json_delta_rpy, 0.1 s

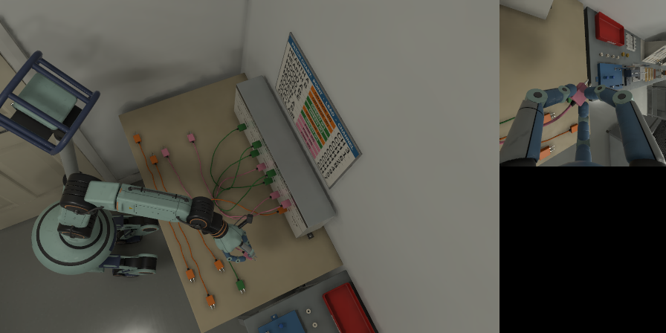R 602 -165 184, 59 -37 -72, -17 -93 34, 19, tips 0 -19 145, 10 6 142, -18 12 146. Base. Camera 496 -347 1478, 9 35 -93, 100 -4 8

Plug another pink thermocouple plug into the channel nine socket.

{"arm": {"position": {"x": 10.1, "y": 8.7, "z": -1.0}, "rotation": {"roll": -0.1, "pitch": -0.2, "yaw": 4.1}, "grip": 0.01, "thumb": {"thumb_x": 0.0, "thumb_y": 1.5, "thumb_z": -1.1}, "index": {"index_x": -1.7, "index_y": -1.0, "index_z": -1.0}, "middle": {"middle_x": 2.0, "middle_y": -1.5, "middle_z": -1.0}}}
